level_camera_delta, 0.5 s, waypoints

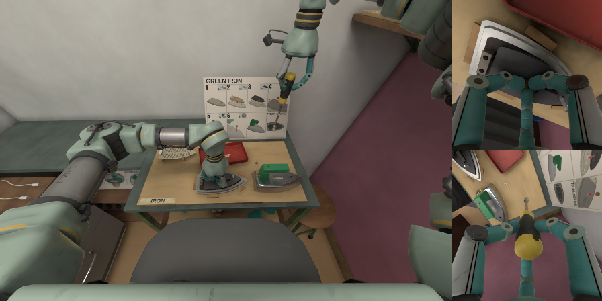R 203 225 489, 0 100 0, 79 0 61, 25, tips 0 -20 144, 19 10 144, -17 10 144. L -36 526 311, 0 100 0, 44 0 90, 6, tips 0 12 132, 10 -6 132, -9 -5 132. Base. Camera 562, 0 75 67, 100 0 0

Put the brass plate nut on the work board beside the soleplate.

R500500500500500500485t500522488i463482470m535484474 L483472497499501500494t500497499i496502497m504502498 B500500500
